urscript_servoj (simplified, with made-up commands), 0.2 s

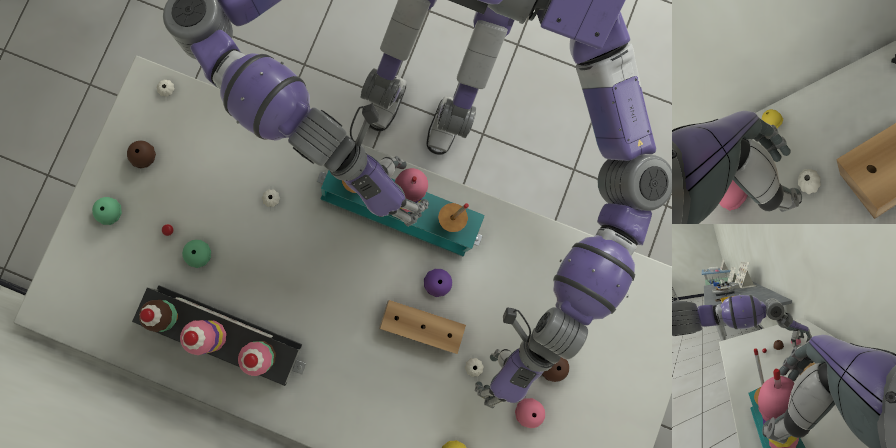R joints 113 41 -75 114 99 -53 36, 431 43 1013, -41 40 -82, 71 71 0, 62, tips 15 8 124, 24 85 125, 6 85 125, -10 40 66. L joints 88 46 -57 62 69 -49 13, 674 324 806, 0 -17 -98, -100 0 0, 46, tips 15 -16 124, 24 -77 125, 6 -77 125, -10 -40 67. Torso joints 374. Base. Camera 695 16 2256, -12 -5 -99, -37 93 0
right: servoj([1.9669, 0.7204, -1.3109, 1.9862, 1.7195, -0.9276, 0.6353])
right: rq_move(90)
right: set_thumb([0.015, 0.008, 0.124])
right: set_index([0.024, 0.085, 0.125])
right: set_middle([0.006, 0.085, 0.125])
right: set_ring([-0.010, 0.040, 0.066])
left: servoj([1.5336, 0.7945, -0.9879, 1.0813, 1.1986, -0.8571, 0.2213])
left: rq_move(134)
left: set_thumb([0.015, -0.016, 0.124])
left: set_index([0.024, -0.077, 0.125])
left: set_middle([0.006, -0.077, 0.125])
left: set_ring([-0.010, -0.040, 0.067])
set_torso([0.374])
set_base([0.000, 0.000, 0.0000])

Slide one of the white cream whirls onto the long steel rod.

right: servoj([1.9669, 0.7531, -1.2664, 1.9024, 1.8093, -0.9846, 0.5174])
right: rq_move(89)
right: set_thumb([0.015, 0.007, 0.124])
right: set_ring([-0.010, 0.040, 0.065])
left: set_index([0.024, -0.076, 0.125])
